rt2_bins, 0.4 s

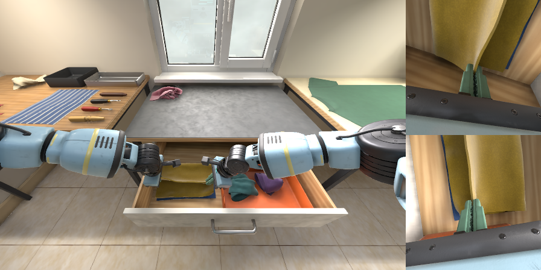R 529 -26 69, 10 44 -89, 98 9 15, 2. L 542 190 74, 22 10 -97, -98 2 -22, 3. Base. Head 0 43. Camera 241 0 610, 73 0 -68, 0 -100 0

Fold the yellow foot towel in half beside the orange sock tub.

0 127 128 127 128 127 128 253 127 128 127 128 128 128 243 128 128 128 128 128
